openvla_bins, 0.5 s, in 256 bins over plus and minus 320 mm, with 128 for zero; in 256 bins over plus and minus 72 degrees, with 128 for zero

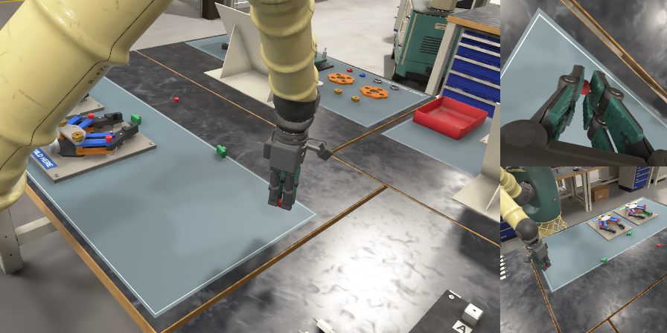R 69 66 950, -8 84 54, -38 48 -79, 11. Base. Camera 648, 9 -84 -54

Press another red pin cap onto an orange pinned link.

86 103 145 128 123 125 0 128 128 128
